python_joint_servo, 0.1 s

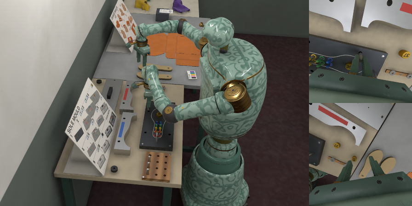R joints 78 77 -62 109 129 -120 43, 433 -418 169, 0 0 -100, 48 -88 0, 50. L joints 70 -12 -71 78 104 -133 117, 420 -122 74, 0 0 -100, -21 -98 0, 10. Torso joints 286. Base. Camera 632 1392 1262, -13 -78 -61, -99 13 4
right.servo_j([1.354, 1.348, -1.089, 1.911, 2.244, -2.097, 0.754])
right.gripper.move(0.050)
left.servo_j([1.215, -0.204, -1.240, 1.356, 1.810, -2.327, 2.037])
left.gripper.move(0.010)
torso.move(0.286)
base.move(0.000, 0.000, 0.000)

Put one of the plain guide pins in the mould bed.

left.servo_j([1.202, -0.202, -1.242, 1.353, 1.789, -2.315, 2.023])
left.gripper.move(0.000)
